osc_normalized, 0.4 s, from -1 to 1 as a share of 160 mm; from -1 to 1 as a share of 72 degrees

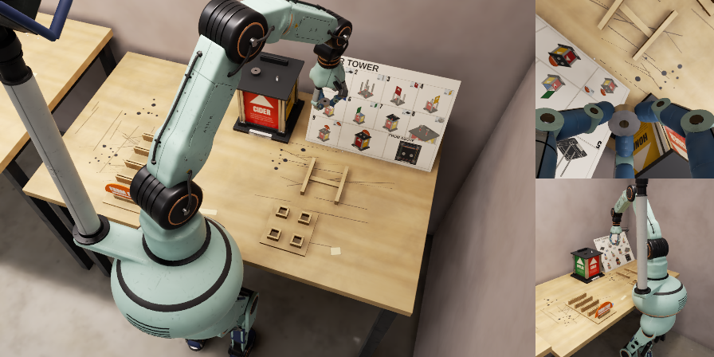R 482 -232 261, 0 -1 -100, -18 98 -1, 22, tips 0 -20 144, 16 10 144, -16 9 144. Base. Camera -462 -406 1252, 53 20 -82, 33 -95 -2

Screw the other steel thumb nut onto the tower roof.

[0.287, 0.517, 0.226, 0.001, -0.003, 0.433, 0.90, 0.000, 0.000, 0.000, 0.000, 0.000, 0.000, 0.000, 0.000, 0.000, 0.000, 0.000, 0.000]
